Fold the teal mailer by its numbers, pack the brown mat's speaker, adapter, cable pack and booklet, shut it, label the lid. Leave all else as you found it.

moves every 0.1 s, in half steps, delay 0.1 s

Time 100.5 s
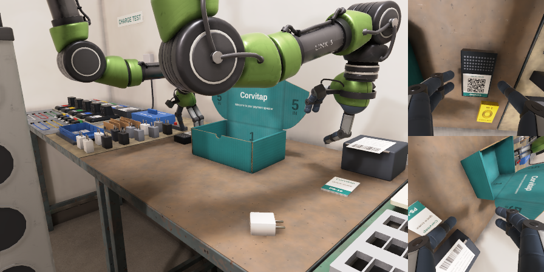C516 R570543417478571567478429567069t500456646i512542647m488542646e500504357 L487571511511599509436500577077t500548645i512454646m488453647e423504442

hold
hold
hold
hold
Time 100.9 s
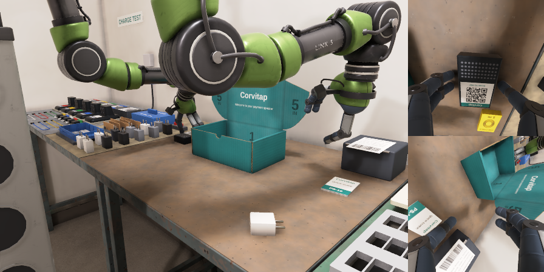C516 R570543417478571567478429567069t500456646i512542647m488542646e500504357 L487573511511599509436500577077t500548645i512454646m488453647e423504442

Lt500491500i500509500m500508500
Lt500488500i500512500m500512500
Lt500488500i500512500
Li500506500
Li500502500m500501500
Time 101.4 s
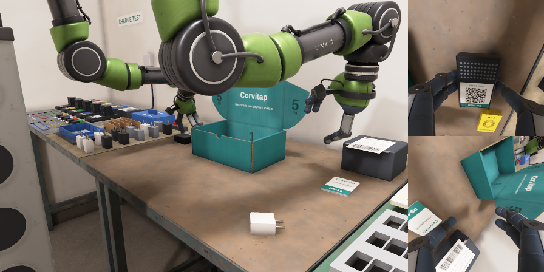C516 R570543417478571567478429567069t500456646i512542647m488542646e500504357 L487573511511599509436500577059t500538646i512462647m488462647e423504442

Lt500489498i500508499m500506499
Lt500481496i500514498m500512498
Lm500513498
Lt500480496i500518497m500517497
Li500519497
L500494500
L500486500
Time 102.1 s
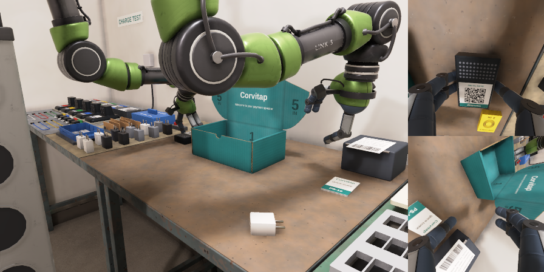C516 R570543417478571567478429567069t500456646i512542647m488542646e500504357 L487573511511599509436500577056t500536645i512463647m488463647e423504442

L500468500
L497442500
L497422500
L497408500
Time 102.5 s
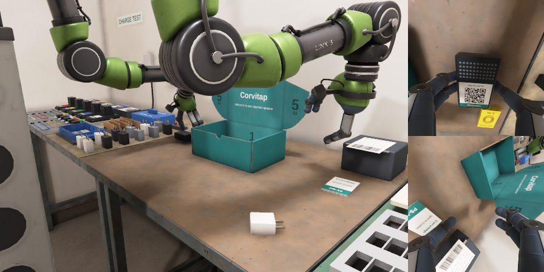C516 R570543417478571567478429567069t500456646i512542647m488542646e500504357 L488566511511599509436500577056t500536645i512463647m488463647e422505442

L497418497
L497444497
hold
hold
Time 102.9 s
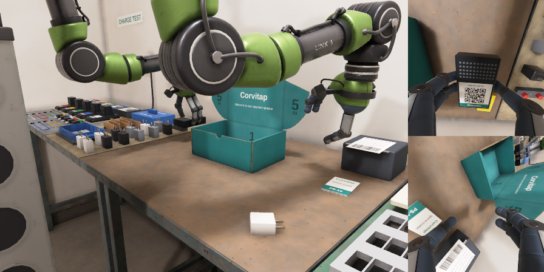C516 R570543417478571567478429567069t500456646i512542647m488542646e500504357 L487557511511599509436500577056t500536645i512463647m488463647e422505442

hold
hold
L504458484
L509424464
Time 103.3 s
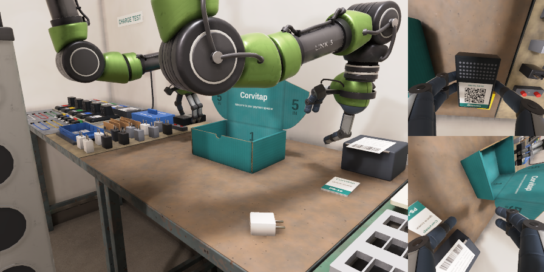C516 R570543417478571567478429567069t500456646i512542647m488542646e500504357 L487555510511599509436500577056t500536645i512463647m488463647e422505442

L526422427
L542448396500498500500
L566476377
L584490375
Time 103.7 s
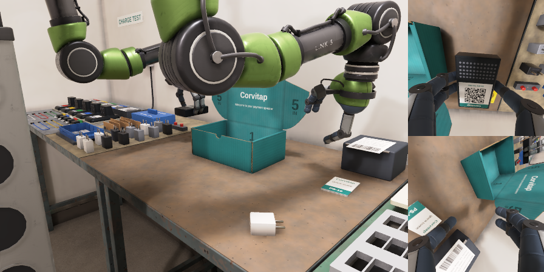C516 R570543417478571567478429567069t500456646i512542647m488542646e500504357 L493546497511599510436500577056t500536645i512463647m488463647e423505439

L598496378499498496500
L605500382500498492500
L608500382501500484500
L608500382502500480500
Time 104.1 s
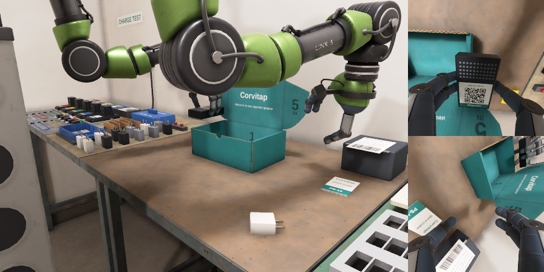C516 R570543417478571567478429567069t500456646i512542647m488542646e500504357 L507545481513599510435501576056t500536645i512463647m488463647e430504439

L605500382500500480500
L603508388498500484500
L586544408497498503500
L564584434495498520500
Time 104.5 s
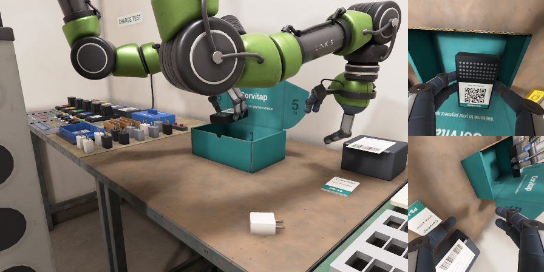C516 R570543417478571567478429567069t500456646i512542647m488542646e500504357 L525547462521597511435506576056t500536645i512463647m488463647e439501436

R499500501 L537620461496498524500
L518634481
L503614494
L497580497
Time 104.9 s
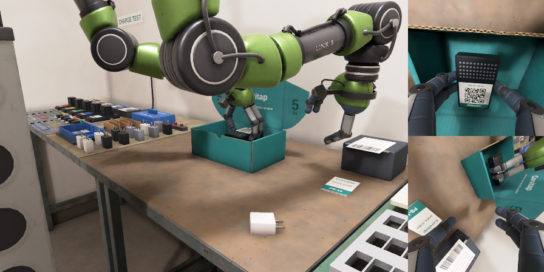C516 R570543417478571567478429567069t500456646i512542647m488542646e500504357 L530564457511599510434500575056t500536645i512463647m488463647e451497435

L493544499
Lt500485497i500514498m500512498
Lt500495499i500505499m500504499
Lt500501500i500499500m500499500
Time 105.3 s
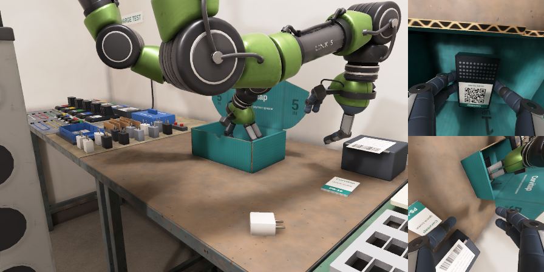C516 R570543417478571567478429567069t500456646i512542647m488542646e500504357 L530572457510599510434500575057t500537645i512463647m488463647e452497435

Lt500502500i500498500m500498500
Lt500503500i500497500m500497500
Lt500504500i500496500m500496500
Lt500508500i500493500m500493500
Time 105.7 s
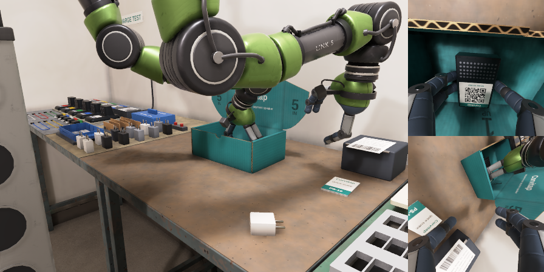C516 R570543417478571567478429567069t500456646i512542647m488542646e500504357 L530572457510599509434500575063t500540645i512460647m488460647e451497435

Lt500506501i500495500m500495500
Li500497500
hold
hold
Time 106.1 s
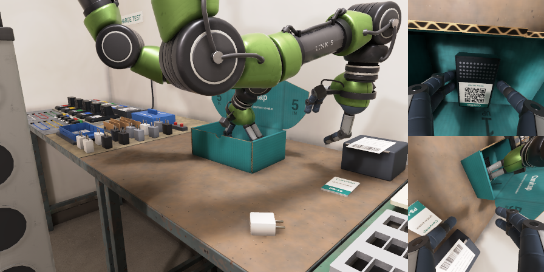C516 R570543417478571567478429567069t500456646i512542647m488542646e500504357 L530572457510599509434500575074t500546646i512455647m488455647e451497435

hold
hold
hold
hold
L497498503
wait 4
L497448500497498497500
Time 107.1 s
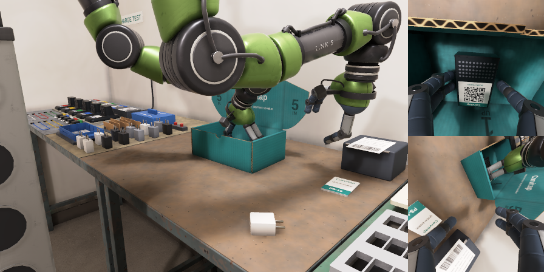C516 R570543417478571567478429567069t500456646i512542647m488542646e500504357 L530572457510599509434500575074t500546646i512455647m488455647e451497435

R491498495 L496398501494496492500
R467498462496502499500 L489358509485488472500
R435498426489506497500 L473352519477482455500t500498500i500502500m500502500
R408498397472516495500 L446380551468476453500t500496500i500503500m500503500
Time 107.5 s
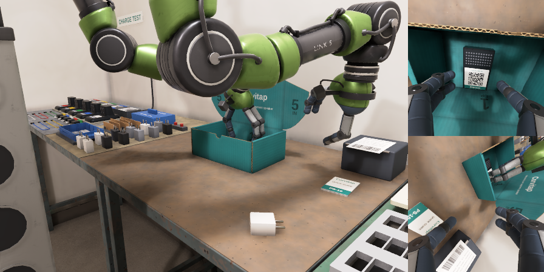C516 R567543413479572566479431569069t500456646i512542647m488542646e495505355 L530555458521598504431512572074t500546646i512455647m488455647e443500436

R392498382456526491500t500503500i500497500m500496500 L415418582462474461500t500498500i500502500m500502500
R386498376449538481500t500505500i500495500m500495500 L393456611457474470500t500494500i500505500m500505500
R384500375450546474500 L385478625457476473500t500501500i500500499m500499500
R383500373451548470500t500505500i500495500m500495500 L381490630457476470500t500501500i500499500m500499500
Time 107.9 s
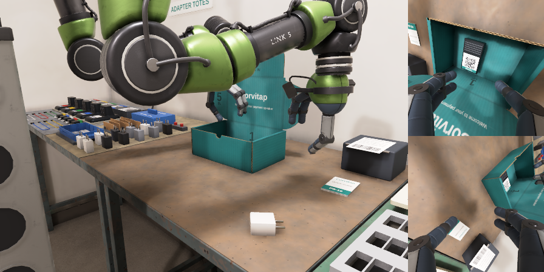C516 R548544392498588547489453588061t500460646i512538647m488538646e474505346 L514545475542590486427542554066t500542646i512459646m488458647e428504440

R384500372453546468500t500502500i500498500m500498500 L379492628460474464500i500498500m500498500
R386500371454542470500t500512498i500491499m500491499 L378494627460472461500
R392506373457538473500t500503499i500498499m500498500 L379494625462472461500
R412540393460528487500t500512498i500491499m500491499 L381494627473480471500
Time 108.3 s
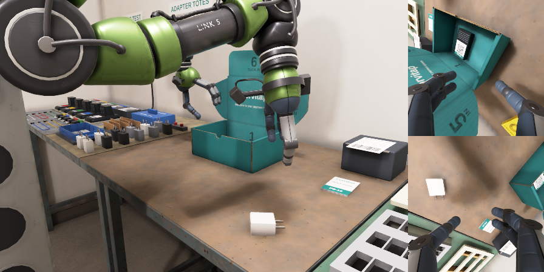C516 R533545374519595526503473596048t500468645i512533646m488533646e452497329 L499544492559577475431564534069t500544646i512457647m488457647e418505440

R436576422463518504500t500496501i500502501m500502501 L386494624
R462576453475510512500t500496501i500502501 L415494594496494493500
R481552476485504510500 L450498558
R493524490
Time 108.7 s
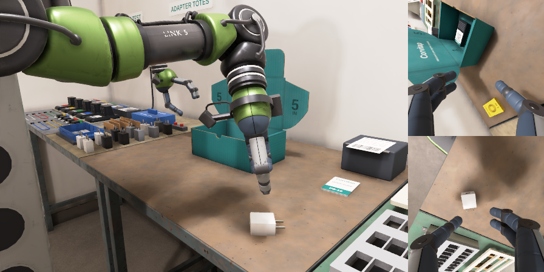C516 R525555364519598509511489599052t500465645i512534647m488534647e449494323 L484543508566570473435571526070t500544646i512457647m488457647e417505444

hold
hold
hold
hold
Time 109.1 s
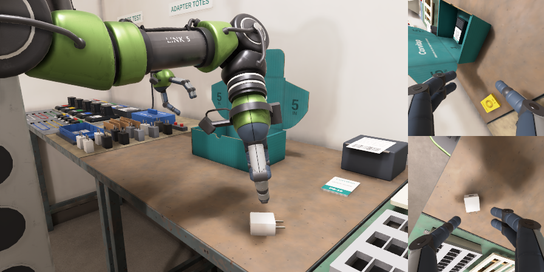C516 R525556363518598508511490599053t500464645i512534647m488534647e449495323 L483543509566571474434571526070t500544646i512457647m488457647e417505444

hold
L500500497
R500500500 L501500496
hold
hold
